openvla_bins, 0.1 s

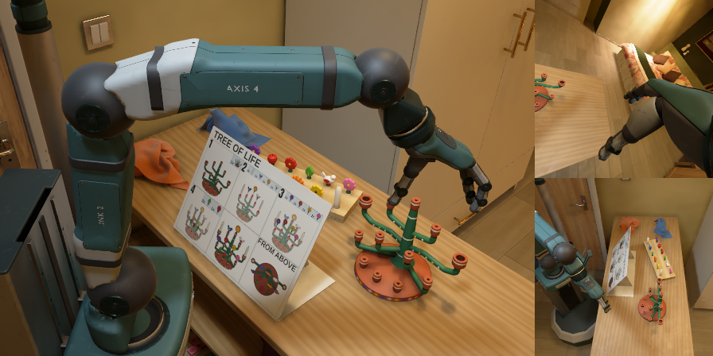R 251 32 836, -1 80 60, 100 2 0, 96, tips 15 -12 123, 21 106 124, 4 106 125. Base. Camera 1015, 1 -80 -60

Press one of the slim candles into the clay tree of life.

128 128 128 128 128 128 255 128 128 128 128 128 128 128 128 128 129 128 128
